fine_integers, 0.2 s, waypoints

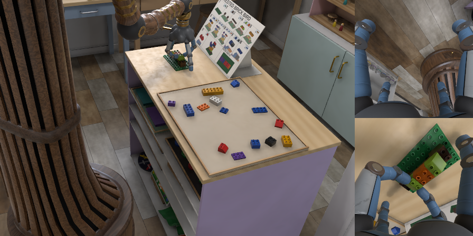R 695 -205 824, 0 -1 -100, 80 -60 0, 26, tips 0 -23 161, 115 0 177, 0 23 161, -116 0 177. L 428 493 640, 0 0 -100, 85 -53 0, 195, tips 0 110 179, 110 0 179, 0 -110 179, -110 0 179. Base. Camera -848 -930 1787, 71 33 -62, 46 -89 5
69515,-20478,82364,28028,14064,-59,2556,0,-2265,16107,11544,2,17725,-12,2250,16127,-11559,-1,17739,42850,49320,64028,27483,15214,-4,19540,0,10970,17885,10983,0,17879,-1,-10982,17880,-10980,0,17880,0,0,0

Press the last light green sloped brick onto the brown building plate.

69512,-20502,81406,28064,14082,104,1047,0,-936,15135,11567,2,17716,3,75,14583,-11550,-2,17746,42855,49325,64011,27495,15220,-2,19540,0,10970,17885,10983,0,17879,-1,-10982,17880,-10984,0,17878,4,8,3
